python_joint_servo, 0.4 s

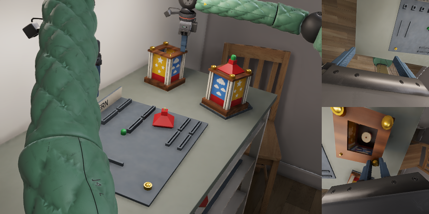R joints 109 54 -104 76 -80 94 -1, 891 -516 165, 0 0 -100, 37 -93 1, 22. L joints 118 59 -90 104 110 -109 49, 687 361 340, 0 0 -100, 0 -100 0, 110. Torso joints 531. Base. Camera 216 852 709, 42 -77 -48, -85 -52 8
right.servo_j([1.902, 0.939, -1.811, 1.319, -1.399, 1.639, -0.013])
right.gripper.move(0.022)
left.servo_j([2.064, 1.035, -1.573, 1.822, 1.928, -1.906, 0.848])
left.gripper.move(0.110)
torso.move(0.531)
base.move(0.000, 0.000, 0.000)

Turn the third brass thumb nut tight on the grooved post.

right.servo_j([1.903, 0.939, -1.811, 1.319, -1.398, 1.641, 0.000])
right.gripper.move(0.034)
left.servo_j([2.065, 1.035, -1.573, 1.823, 1.928, -1.906, 0.849])
